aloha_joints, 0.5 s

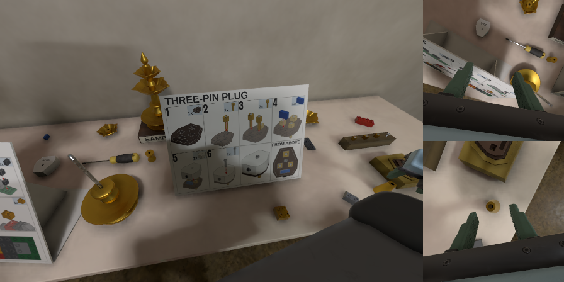R joints 125 129 -98 136 -119 81 74, 234 -600 95, 19 -38 -90, -90 -43 -1, 52. L joints 134 53 -71 86 -93 104 29, 582 360 331, 31 -2 -95, -7 -100 0, 64. Torso joints 360. Base. Head -20 46. Camera 206 -28 482, 65 -24 -72, -34 -94 0
[2.340, 0.919, -1.246, 1.500, -1.616, 1.820, 0.509, 0.58, 2.176, 2.254, -1.709, 2.373, -2.082, 1.409, 1.293, 0.47, 0.360, 0.000, 0.000, 0.000, -0.349, 0.801]

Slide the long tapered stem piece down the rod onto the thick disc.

[2.339, 0.918, -1.246, 1.500, -1.616, 1.819, 0.509, 0.58, 2.167, 2.228, -1.761, 2.353, -2.122, 1.372, 1.318, 0.47, 0.360, 0.000, 0.000, 0.000, -0.349, 0.801]
